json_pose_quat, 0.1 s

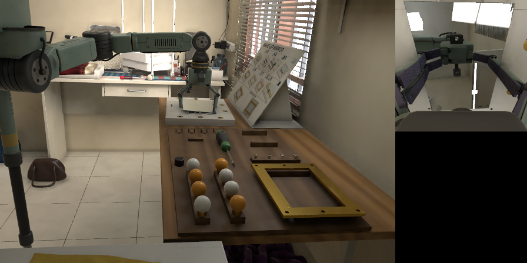R 705 368 27, 0 0 -100, 100 1 0, 120. Base. Camera 612 -876 366, 7 94 -33, 100 -6 5
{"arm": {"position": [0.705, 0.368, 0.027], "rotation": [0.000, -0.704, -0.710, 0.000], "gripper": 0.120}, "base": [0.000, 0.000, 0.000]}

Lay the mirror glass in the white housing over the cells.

{"arm": {"position": [0.708, 0.367, 0.029], "rotation": [-0.011, -0.704, -0.710, -0.014], "gripper": 0.117}}
